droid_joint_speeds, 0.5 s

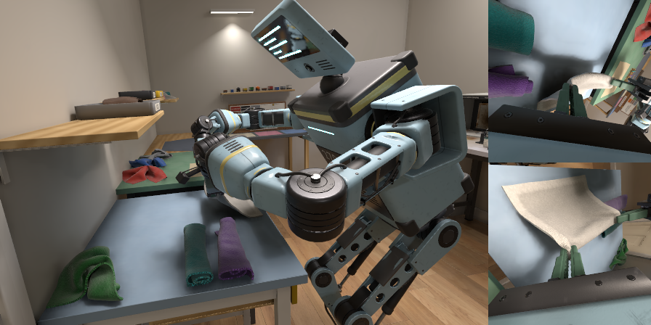R joints 113 62 -81 101 -60 68 -146, 518 -232 865, -1 66 -75, 6 75 65, 7. L joints 107 29 -73 99 94 -64 -113, 520 -16 864, 0 -66 -75, 5 -75 66, 4. Torso joints 311. Base. Camera 571 801 1162, -18 -95 -25, -98 20 -5

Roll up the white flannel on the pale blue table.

[-0.18, 0.15, 0.19, -0.03, 0.60, -0.11, -0.05, 0.95, -0.26, 0.19, 0.29, 0.15, 0.30, 0.33, 0.04, 1.00, 0.001, 0.000, 0.000, 0.000]
